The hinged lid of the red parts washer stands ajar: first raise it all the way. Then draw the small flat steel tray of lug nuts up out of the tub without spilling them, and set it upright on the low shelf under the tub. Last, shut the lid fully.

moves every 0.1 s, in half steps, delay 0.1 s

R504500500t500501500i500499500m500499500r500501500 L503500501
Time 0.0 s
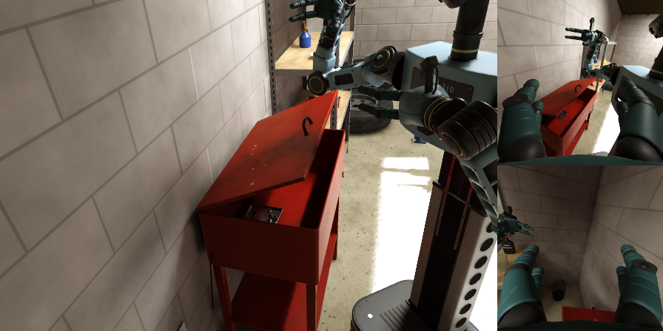C531 R541550526446507416416484553112t519434631i519566631m481566631r481434631e560619588 L566571429484507598598491517112t519566631i519434631m481434631r481566631e619629379

R505506509497502497500t500512500i500488500m500488500r500512500
R509516522493508492500
R507524547486514486500t500511499i500489499m500489499r500511499 L504498499
R506528573480520480500t500511499i500490499m500490499r500510499
R508534593476524475500t500512500i500489500m500489500r500511500
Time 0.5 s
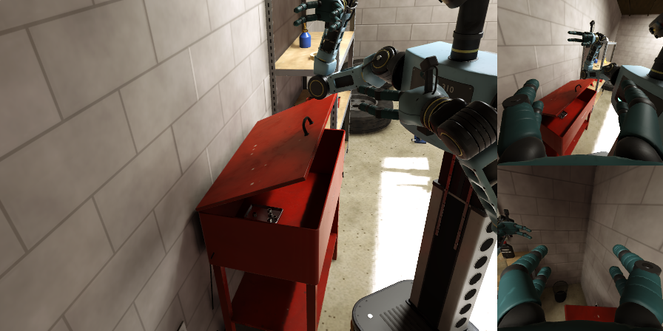C531 R542553531442505419419492558089t519448631i519553631m481553631r481447631e560623586 L566571429484507598598491517112t519566631i519434631m481434631r481566631e619629379

R513542606473526474500t500513500i500488500m500488500r500512500e525548486
R520552610472526472500t500513500i500488500m500488500r500512500e547554499
R527562612474526471500t500511500i500488500m500488500r500512500e569562508
R536572606474526471500t500505500i500490500m500490500r500510500e586566506
R542580600474526471500t500503500i500495500m500495500r500505500e597570497
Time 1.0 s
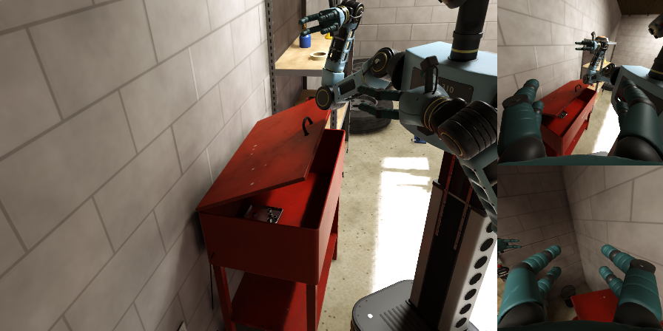C531 R545564554428502430432521570053t519467631i519536631m481536631r481464631e567635584 L566571429484507598598491517112t519566631i519434631m481434631r481566631e619629379

R547588589474526471500t500502500e608574487
R550594581474526471500t500508499i500490498m500490498r500510498e621572475
R553598572474526471500t500501500i500498500m500498500r500502500e634570460
R554602563474528471500e644562445
R553602555473528469500e651550430
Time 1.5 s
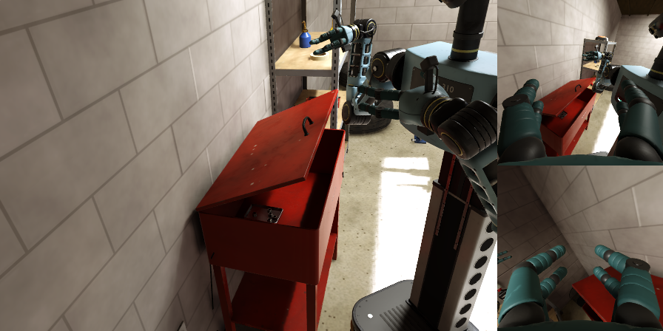C531 R556586575416505446456551574043t519471631i519529631m481529631r481471631e597654576 L566571429484507598598491517112t519566631i519434631m481434631r481566631e619629379

R550600547473526469500e656534419
R547596538473526469500t500499500e648516411
R543592533474526471500e634502408
R539588528472528472500e615490409
R533584526472526472500e586488418
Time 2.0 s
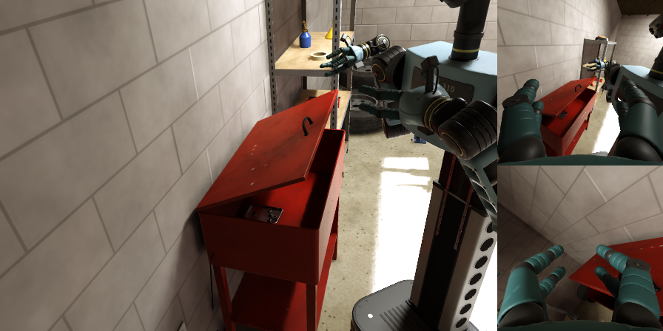C531 R564605583409514461481570568045t519469631i519531631m481531631r481469631e622658561 L566571429484507598598491517112t519566631i519434631m481434631r481566631e619629379

R530580523472526472500
R526578522472526472500
R523574521473526469500e511500449
R520570520473526469500e485508461
R521570526472526470500e467516474
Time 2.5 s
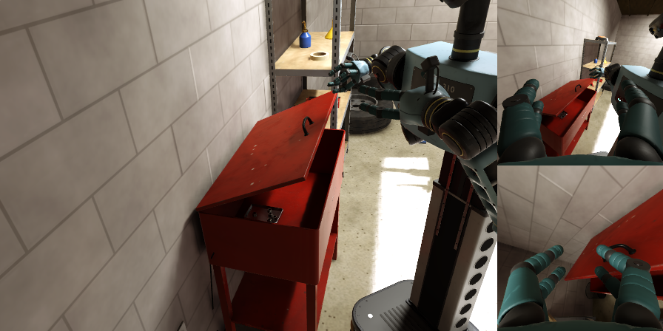C531 R570623588407527475510585552046t519469631i519531631m481531631r481469631e635656545 L566571429484507598598491517112t519566631i519434631m481434631r481566631e619629379

R522572541472528472500e477512485
R526574552472526472500e497502499
R530574561472526472500e513494506
R531576563472526470500e518492513
R531576565472528470500
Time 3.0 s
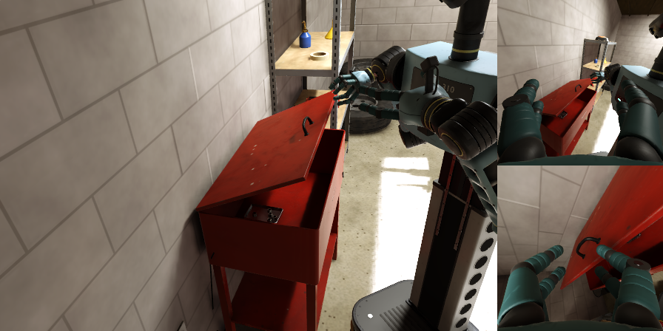C531 R575640598410542486536589528046t519469631i519531631m481531631r481469631e632658542 L566571429484507598598491517112t519566631i519434631m481434631r481566631e619629379

R516576558475526473500
R491576550480522476500
R462570534487516482500 L501500502
R441556518
R434542506499504496500
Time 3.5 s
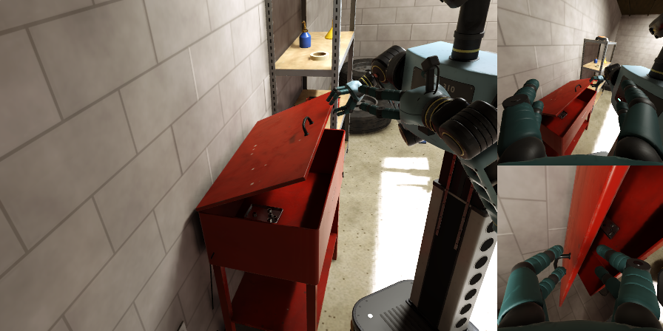C531 R574657609417555491555583506046t519469631i519531631m481531631r481469631e633657545 L566571429484507598598491517112t519566631i519434631m481434631r481566631e619629379

R441528501e467512498
R460518500
R478508500
R494502500
hold
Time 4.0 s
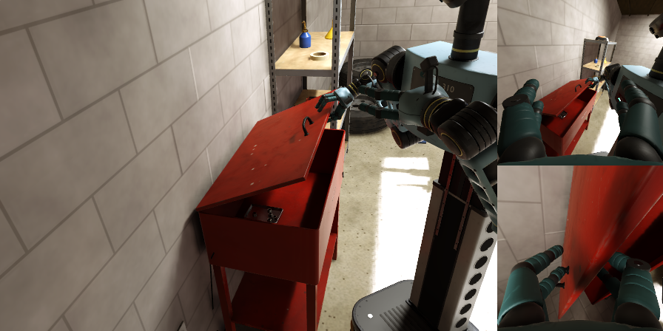C531 R564662609417556492556583506046t519469631i519531631m481531631r481469631e628659545 L565571429484507598598491517112t519566631i519434631m481434631r481566631e619629379

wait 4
R503500501
hold
hold
R493478505500502500500
R480454510
R463426516500504500500
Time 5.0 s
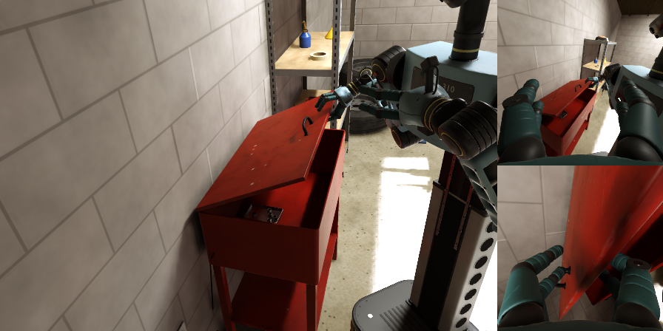C531 R564660610417556493556583505046t519469631i519531631m481531631r481469631e627659546 L566571429484507598598491517112t519566631i519434631m481434631r481566631e619629379

R452406520500506500500
R441392525500508500500i500493499
R433388527501508502500i500492499e488476603
R426392530501510502500i500491499
R421396530501512502500i500490499
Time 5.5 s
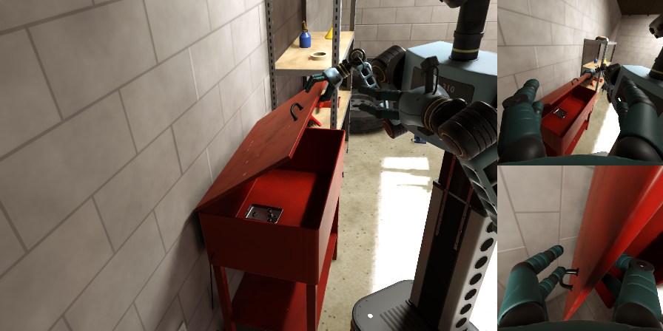C531 R552639615418557496557582502051t519469631i519536631m481531631r481469631e625657562 L566571429484507598598491517112t519566631i519434631m481434631r481566631e619629379

R418400531501514502500i500489499
R411404532501514502500i500489498
R408410533501516502500i500489498
R402414535501518504500i500489498
R398422537503518503500i500489498
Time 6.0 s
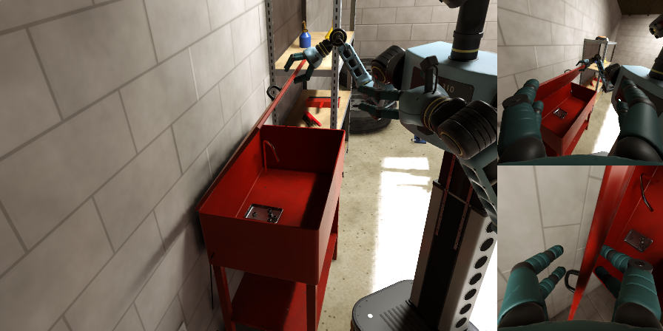C531 R532619622418557505557582496048t519469631i519533631m481531631r481469631e615647585 L566571430484507598598491517112t519566631i519434631m481434631r481566631e619629379

R396428537503520501500i500490499
R393434539503520501500
R390440542501522502500
R388448543501522504500
R390456542501522504500i500494499
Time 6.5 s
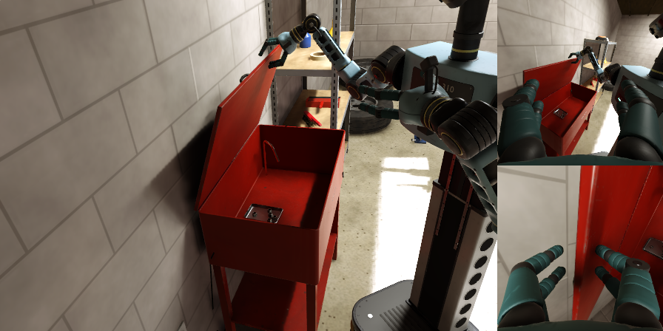C531 R508604631419557516556582488043t519469631i519528631m481531631r481469631e600632600 L566571430484507598598491517112t519566631i519434631m481434631r481566631e619629379

R401464538503520503500i500495499
R414472533503518501500i500496499
R431480526503512501500i500497500
R444486521501508502500i500498500
R458490518i500499500
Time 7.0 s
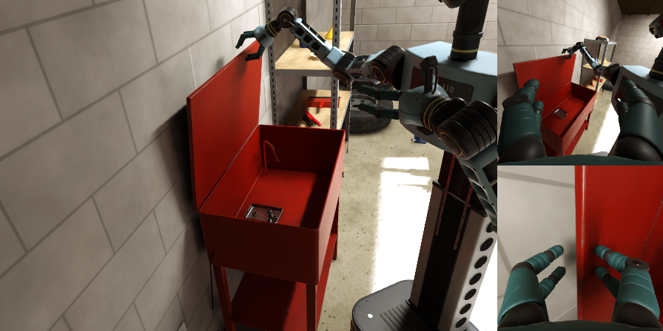C531 R487598639422557527554582481043t519469631i519528631m481531631r481469631e587616605 L565571430484507598598491517112t519566631i519434631m481434631r481566631e619629379

R465492515i500499500
R479496508i500499500
R487498505i500497500
Rm500496500
Ri500493500m500494499
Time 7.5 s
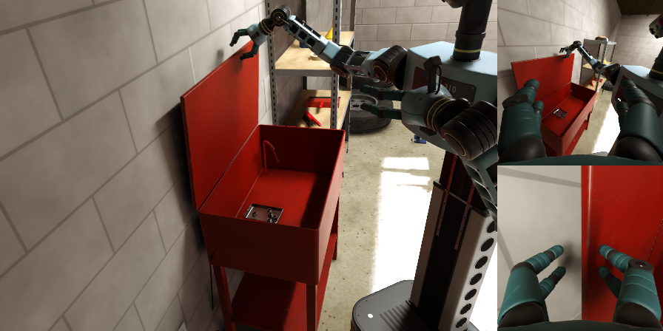C531 R482596640422557528553582481049t519469631i519534631m481536631r481469631e583609605 L567571429484507598598491517112t519566631i519434631m481434631r481566631e619629379

R491506505i500492500m500493499
R495506504t500493500i500499500m500500499r500492500
R514506497t500481500i500513501m500513500r500480500
R540506487t500470500i500529500m500529499r500470500
R575508473501498502500t500476501i500534498m500531499r500472500
R604508463502496499500t500484499i500521498m500520499
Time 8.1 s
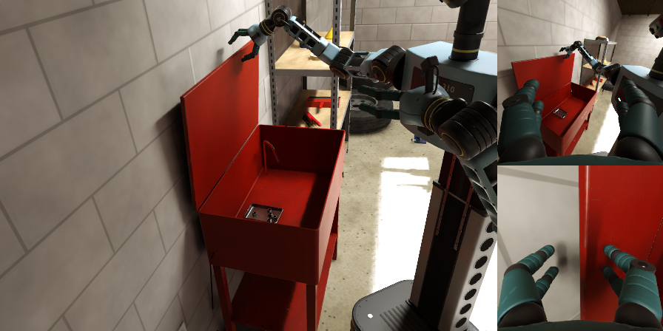C531 R484597640422556528553583481080t519450632i519546632m481548632r481452632e584612605 L565571430484507598598491517112t519566631i519434631m481434631r481566631e619629379

R606530451506488493500t500493499i500508499m500507499
R586560446510480486500r500497499
R548588447514470480500
R518606452514464475500
R500612455515462473500
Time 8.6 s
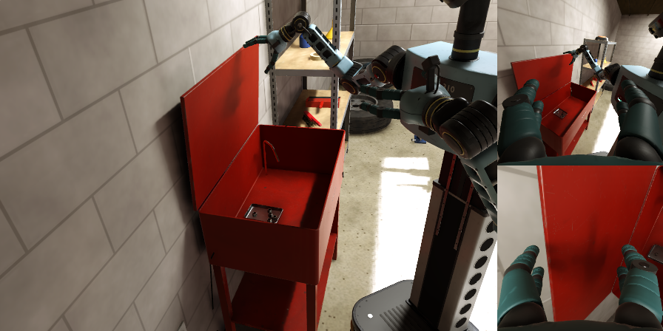C531 R502608629423560522560579494112t519434631i519566631m481566631r481434631e597629601 L566571429484507598598491517112t519566631i519434631m481434631r481566631e619629379

R498612456516462475500
R498610456516462475500
R498608456516462475500
R498610456516462475500
R496610456517464477500
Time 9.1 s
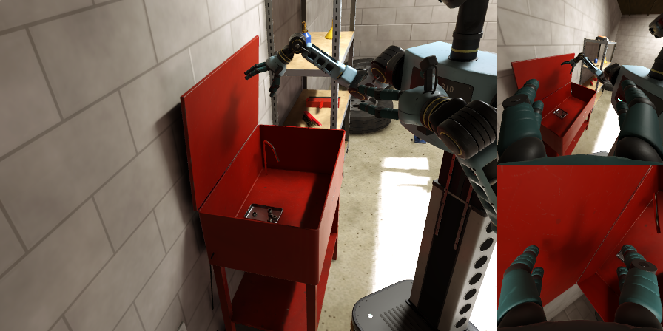C531 R501630620431571511572567519112t519434631i519566631m481566631r481434631e602632599 L566571430484507598598491517112t519566631i519434631m481434631r481566631e619629379

R494610455517464477500
R494608455516464475500
R494608455516462475500
R496608455514462475500
R496608456515462477500
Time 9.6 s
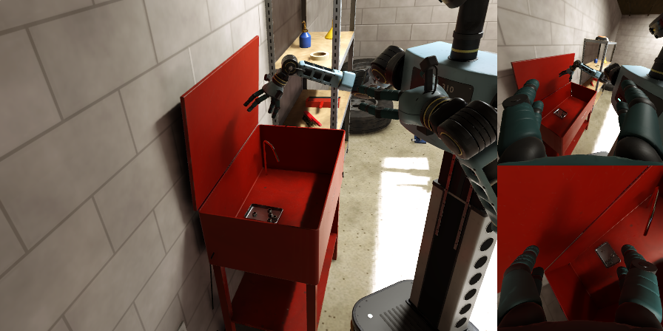C531 R499655610444583503573548548112t519434631i519566631m481566631r481434631e603632600 L565571430484507598598491517112t519566631i519434631m481434631r481566631e619629379

R494608457517464477500
R494608455517464477500
R494608455517464477500
R493608453517462477500
R494608455517462477500
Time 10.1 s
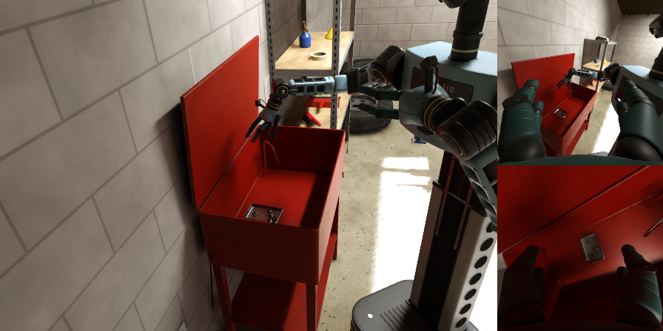C531 R497680600460591500564528572112t519434631i519566631m481566631r481434631e596629601 L566571430484507598598491517112t519566631i519434631m481434631r481566631e619629379

R494606457517464477500
R495602459515466477500e435518469
R494592462514468480500
R495580465513472482500
R495562470510478488500
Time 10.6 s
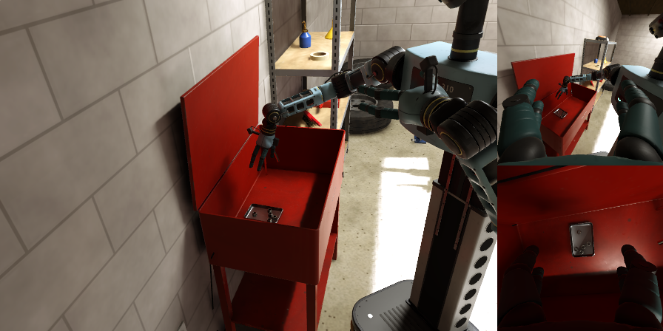C531 R496704591477597503545508589112t519434631i519566631m481566631r481434631e583630597 L565571430484507598598491517112t519566631i519434631m481434631r481566631e619629379

R498546477507482491500
R501526485504490494500
hold
hold
R502498499
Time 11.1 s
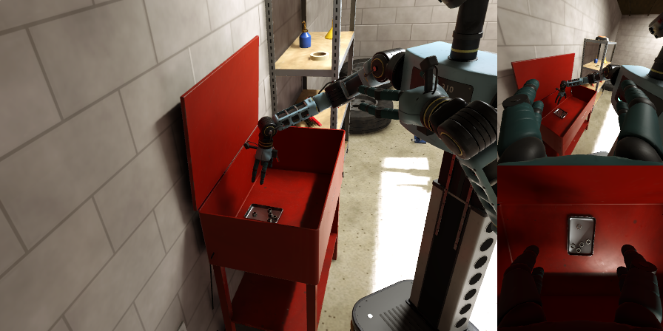C531 R495714587484598506534500594112t519434631i519566631m481566631r481434631e577634591 L565571430484507598598491517112t519566631i519434631m481434631r481566631e619629379

hold
Rt500493497i500506497m500506498r500494497
Rt500492496i500508496m500508496r500492496
Rt500493497m500507497r500493497
hold
hold
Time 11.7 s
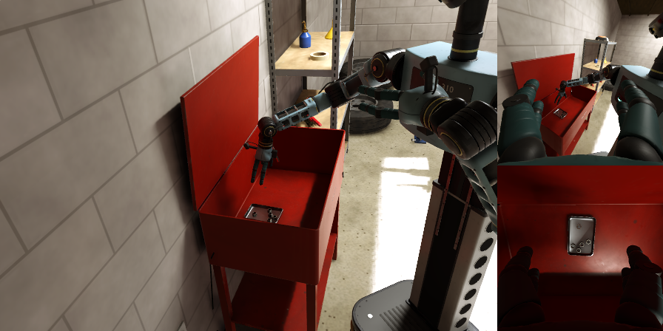C531 R495714587484598506534500594112t519426627i519573628m481574628r481426628e577635590 L565571430484507598598491517112t519566631i519434631m481434631r481566631e619629379

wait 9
R504500499 L504502499
R504510499e500516500 L504512499e498514501
R504526499e500532500 L504528499e498528501
R502544499e499548498 L504544499e498546501
R502556499e498556494 L502558499e503556501
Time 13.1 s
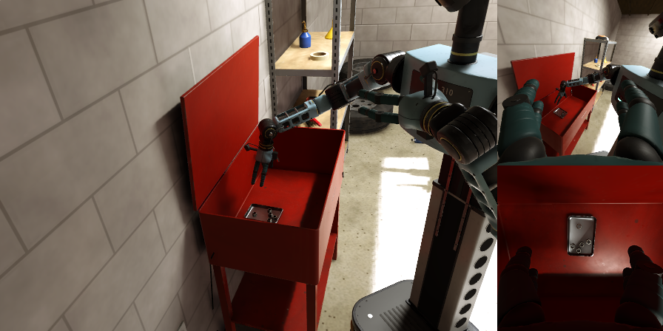C531 R496717587484598506534500594112t519425627i519574627m481574627r481426627e577637590 L566574430484507598598491517112t519566631i519434631m481434631r481566631e619631379

R502562499e497558493 L502564499e505560502
R502556499e498554494 L503558501e503556501
R503550501e497552499 L504552500e500552500
R503550501e497552499 L504550500e498552501
R503550501e500552500 L504550499e498550501
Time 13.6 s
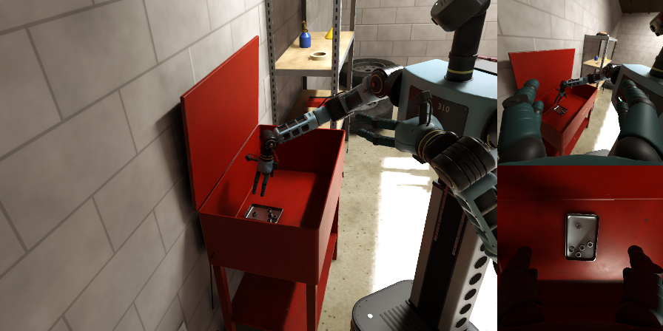C531 R495730587484598506534500594112t519425627i519574627m481574627r481426627e576649590 L566587430484507598598491517112t519566631i519434631m481434631r481566631e620643380

R502550499e499552498 L504550499e498550501
R502550499e499552498 L504550499e500550500
R502548499e499552498 L504550499e500550500
R502544499e500550500 L504546499e497548499
R504534499e502544506 L502536499e491540499
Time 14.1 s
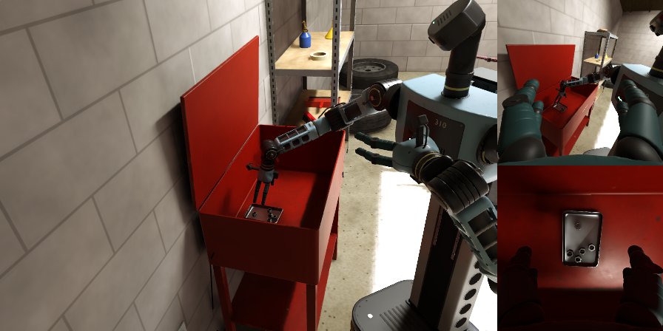C531 R495742587484598506534500594112t519425627i519574627m481574627r481426627e576660590 L566598430484507598598491517112t519566631i519434631m481434631r481566631e620655380

R502520499e502528506 L502520499e493526498
R502506499
hold
hold
hold
hold
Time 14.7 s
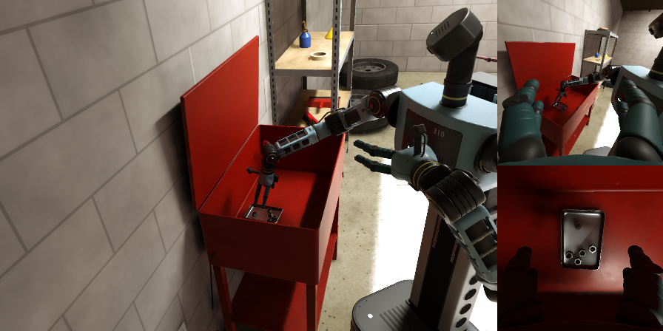C531 R496745587484598506534500594112t519425627i519574627m481574627r481426627e577666591 L565602430484507598598491517112t519566631i519434631m481434631r481566631e619660379

R503518501
R504538500500504500500
R506562500500506500500
R509576501500508500500
R507580502
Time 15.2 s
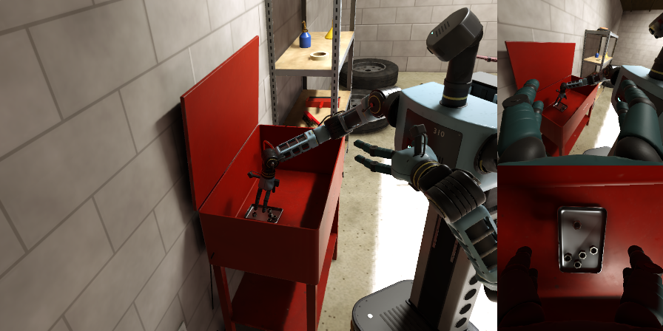C531 R496753587484599506536500593112t519425627i519574627m481574627r481426627e576668588 L565602430484507598598491517112t519566631i519434631m481434631r481566631e619660379

R506578500501506502500
R504568500
R503556501
R503544501
R502536499
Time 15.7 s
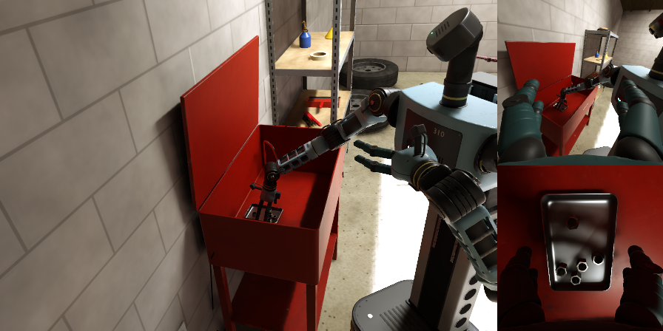C531 R497768587484599506539500592112t519425627i519574627m481574627r481426627e571674578 L565602430484507598598491517112t519566631i519434631m481434631r481566631e619660379

R503522497
R502510499
hold
hold
hold
Rt500512504i500486504m500486504r500514504
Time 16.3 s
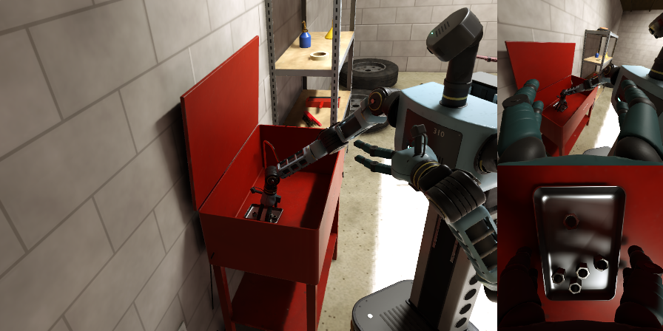C531 R497772587484598507539500592112t519425627i519574627m481574627r481426627e568675574 L566602430484507598598491517112t519566631i519434631m481434631r481566631e619660379

Rt500521504i500480504m500480504r500520504
Ri500482503
Rt500507501i500494502m500494502r500506502
Rt500513504i500475505m500474505r500524505
Rt500528505i500453503m500452503r500546503
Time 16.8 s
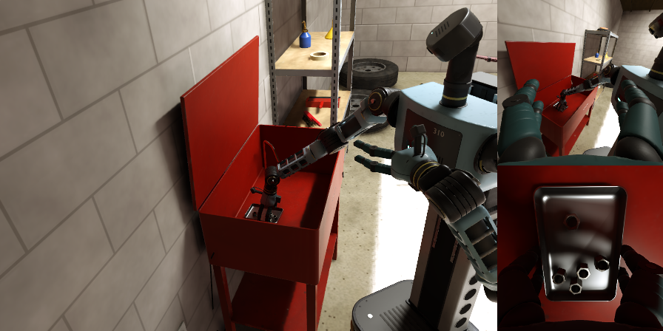C531 R497773587484598507539500592107t519440630i519563630m481563630r481438630e568675574 L565602430484507598598491517112t519566631i519434631m481434631r481566631e619660379

Rt500537503i500441497m500440497r500558497
Rm500442497
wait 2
R502482499 L504504505
R504464500 L506508511502502499500
R510436503500502500500e540486553 L506512517503504501500
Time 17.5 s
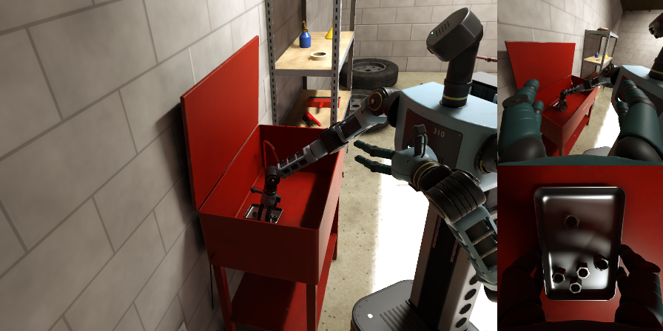C531 R497772587484598507539500592104t519440632i519560632m481561631r481439631e569675574 L565602430484507598598491517112t519566631i519434631m481434631r481566631e619660379

R518412508500504500500e549476567 L508514521503506501500
R528392511500508500500e554460580 L509516524503506501500
R535378512500510500500 L510518526503506501500
R539372513500512500500 L509522529504508499500
R541370512499512498500 L510524532504508500500
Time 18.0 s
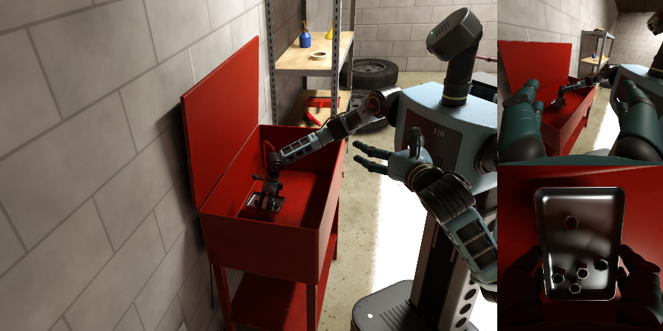C531 R501751590484598508544500590104t519440632i519560632m481561631r481439631e582665594 L567606435488505599599491512112t519566631i519434631m481434631r481566631e619665382

R541370512499510498500e539420562 L509526535504508500500
R540368510499510498500e544434548 L510528537504508500500
R540368510499510498500e549458533 L510528539504510500500
R540368510499512498500 L510528539504510500500
R544372515499514498500 L510528539504510500500
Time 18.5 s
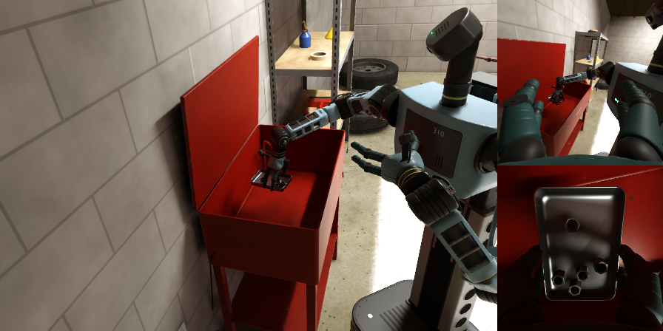C531 R509725592484598509550500586104t519440632i519560632m481561631r481439631e590653603 L568611443494501600599491506112t519566631i519434631m481434631r481566631e620669386

R550378519500516500500 L510528539504510500500
R561392524500518500500 L510530539504510499500
R572410526500522500500 L510528539504510500500
R587432533501528497500 L510528539504510500500
R602452536501534497500 L510528539504510500500
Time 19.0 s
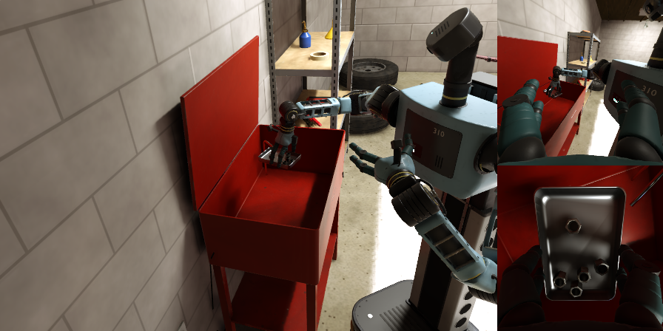C531 R520701596485598510560501580104t519440632i519560632m481561631r481439631e604654604 L570617452502498600600491498112t519566631i519434631m481434631r481566631e621674391

R616472541501538497500 L510528539504508500500
R623486543499540498500 L510528539504508500500
R629494545499542498500 L512528536504508500500
R629498547499542498500 L511526534504508499500
R629498547501542497500 L508524533504508499500
